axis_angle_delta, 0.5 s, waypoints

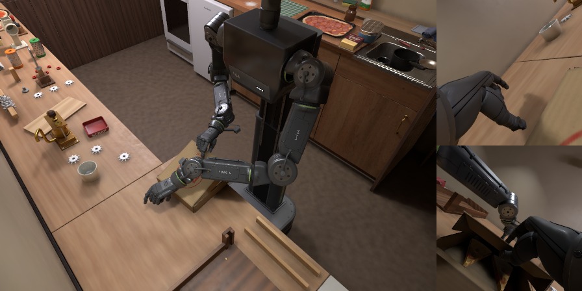R 332 -15 97, 59 26 -76, 75 16 64, 8, tips 13 24 104, 14 53 104, 5 37 54, -8 35 49, -18 34 44. L 571 -7 48, 32 -11 -94, -88 32 -34, 48, tips 13 2 104, 13 -81 105, 5 -37 62, -8 -34 56, -18 -33 50. Base. Camera 803 592 970, -46 -51 -73, -74 67 -1

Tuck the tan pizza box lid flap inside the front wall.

right position: -0.7 -0.1 -2.3; rotation: -0.32 0.95 -0.01 0.2; gripper: 0.0; thumb: -0.1 0.0 0.0; index: -0.1 0.1 0.0; middle: 0.0 -0.1 0.5; ring: 0.0 0.0 0.4; little: 0.0 -0.1 0.3
left position: 0.0 0.0 0.0; gripper: 4.8; thumb: 0.0 0.0 0.0; index: 0.0 0.1 0.0; middle: 0.0 0.0 0.0; ring: 0.0 0.0 0.0; little: 0.0 0.0 -0.1
base: 0.0 0.0 0.0
